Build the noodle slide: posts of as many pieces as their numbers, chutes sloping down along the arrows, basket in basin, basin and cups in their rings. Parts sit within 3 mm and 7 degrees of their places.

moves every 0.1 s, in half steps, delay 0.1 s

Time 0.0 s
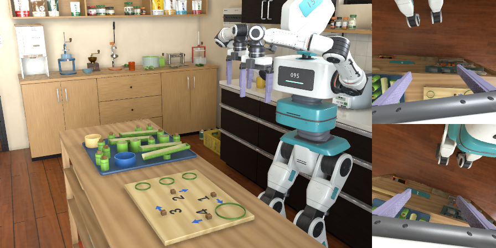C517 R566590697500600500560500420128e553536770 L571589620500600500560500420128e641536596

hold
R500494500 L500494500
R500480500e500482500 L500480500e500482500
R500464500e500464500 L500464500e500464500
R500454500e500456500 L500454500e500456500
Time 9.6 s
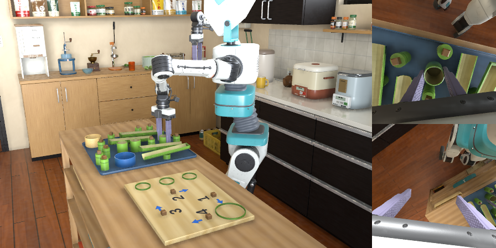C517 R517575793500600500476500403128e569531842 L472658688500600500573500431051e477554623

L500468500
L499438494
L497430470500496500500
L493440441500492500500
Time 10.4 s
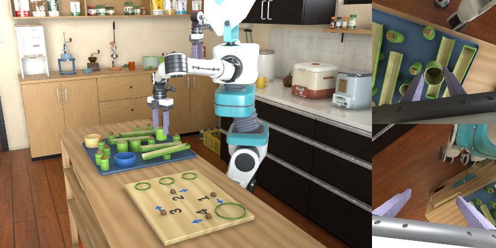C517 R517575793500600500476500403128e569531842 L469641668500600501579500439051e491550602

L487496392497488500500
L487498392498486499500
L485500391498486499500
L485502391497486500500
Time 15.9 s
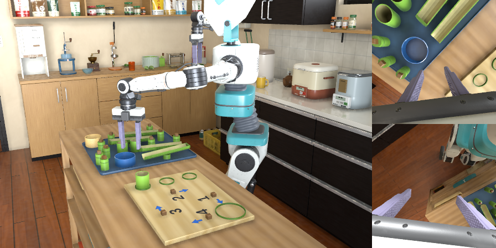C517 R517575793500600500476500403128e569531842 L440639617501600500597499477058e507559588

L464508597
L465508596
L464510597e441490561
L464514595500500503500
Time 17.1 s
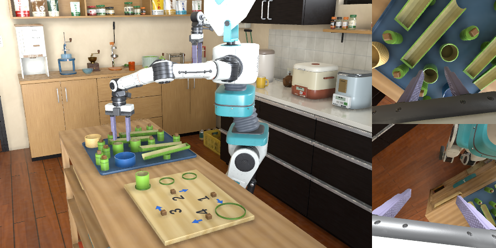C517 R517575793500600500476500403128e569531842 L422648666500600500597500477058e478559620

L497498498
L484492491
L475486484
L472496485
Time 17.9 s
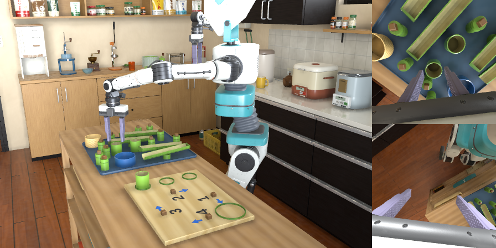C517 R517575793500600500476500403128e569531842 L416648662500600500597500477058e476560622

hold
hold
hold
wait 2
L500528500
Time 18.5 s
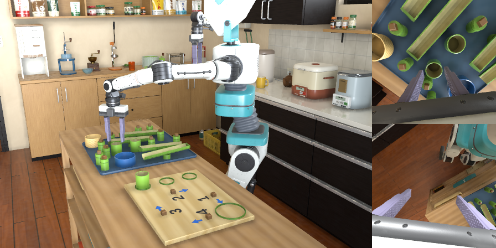C517 R517575793500600500476500403128e569531842 L416648662500600500597500477058e476560622

L500554500
L498548499
L498528499500500500488
L500514500
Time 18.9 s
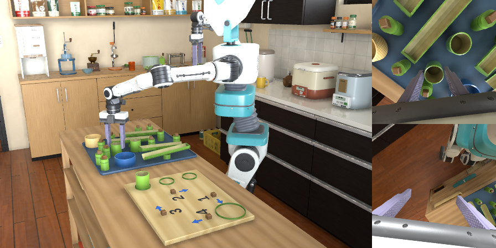C517 R517575793500600500476500403128e569531842 L415657662500600500597500477058e476565624

hold
hold
L500500500
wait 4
L500470500
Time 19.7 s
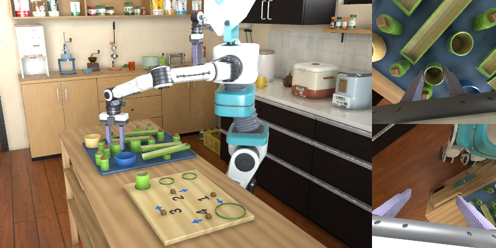C517 R517575793500600500476500403128e569531842 L416658662500600500597500477051e476565624

L502440497e507464487
L516432477
L537440453
L552460434
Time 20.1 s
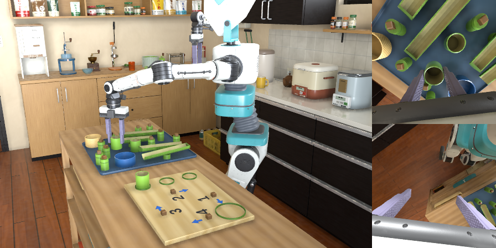C517 R517575793500600500476500403128e569531842 L417648660500600500597500477051e478559620

L562480421
L564490418
L564494418
L565498416
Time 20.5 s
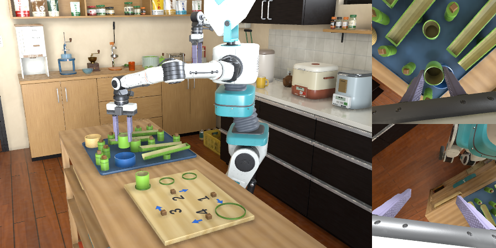C517 R517575793500600500476500403128e569531842 L432641641499600500597501477051e494557597

L565498416
L564500418
L564502418
L564504418
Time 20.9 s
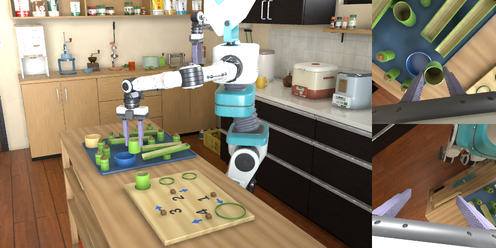C517 R517575793500600500476500403128e569531842 L446641623499600500597501477051e513561584

L565506416
L565506416
L564508418
L564510418e587530486
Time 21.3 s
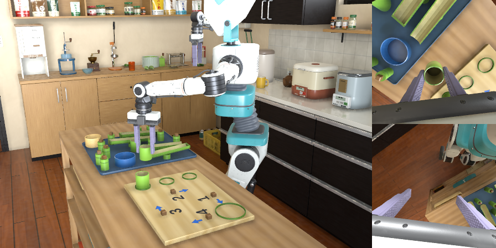C517 R517575793500600500476500403128e569531842 L461642604499600500597501477051e533566578

L564514418e585532492
L560516420e576528498
L558520423e568520502
L548524441
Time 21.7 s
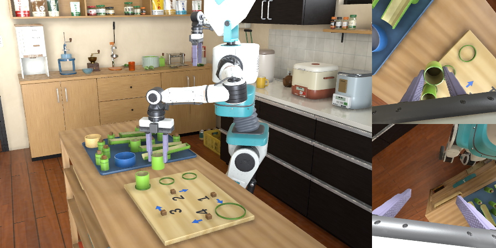C517 R517575793500600500476500403128e569531842 L473645589500600500597500477051e547571577

L531524461
L515514479
hold
hold
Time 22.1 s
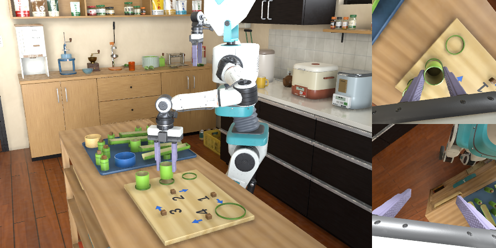C517 R517575793500600500476500403128e570531842 L480650579500600500597500477051e555573577

L499500502
L499502502
L499512502
L499524502
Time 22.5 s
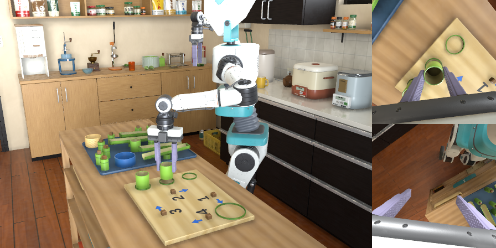C517 R517575793500600500476500403128e569531842 L480650579500600500597500477051e555573577

L500524500
L500518500
L500510500
hold
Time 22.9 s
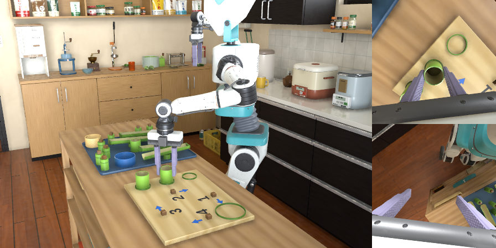C517 R517575793500600500476500403128e569531842 L480655579500600500597500477051e554572577

hold
L500500500500500500510
hold
hold
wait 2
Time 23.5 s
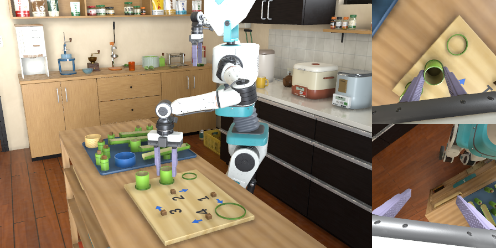C517 R517575793500600500476500403128e569531842 L480655579500600500597500477061e554572577

hold
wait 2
L500470500e509508501
L498440506
L488434531
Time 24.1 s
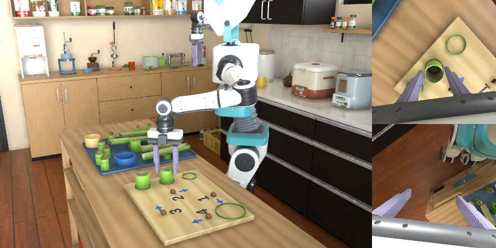C517 R517575793500600500476500403128e569531842 L480650579500600500597500477061e555573577

L473442557
L464458577
L460474590500500500497
L458486593
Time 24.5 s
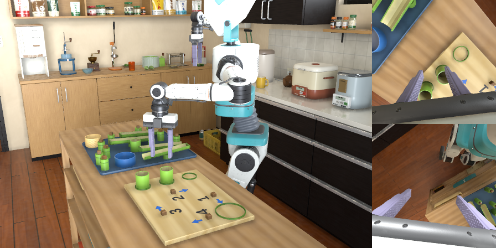C517 R517575793500600500476500403128e569531842 L473638596500600499597500477061e546570577

L457492594
L457496597
L457498594
L457502594
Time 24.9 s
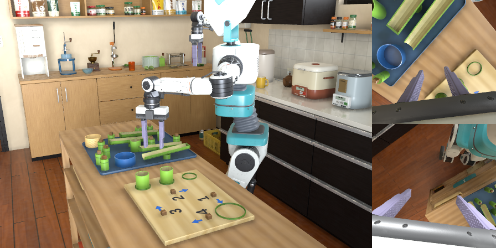C517 R517575793500600500476500403128e569531842 L463637617500600499597500477058e528564579

L457504594
L457506594e413472538
L459508594e416470545
L458508593
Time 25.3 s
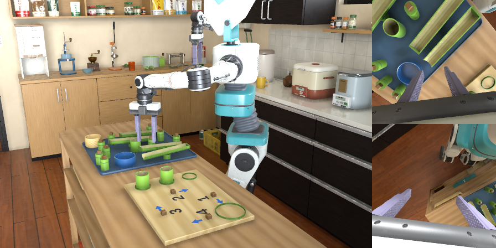C517 R517575793500600500476500403128e569531842 L455638635500600499597500477058e513560585

L458510593
L457514594
L458516593
L459518591
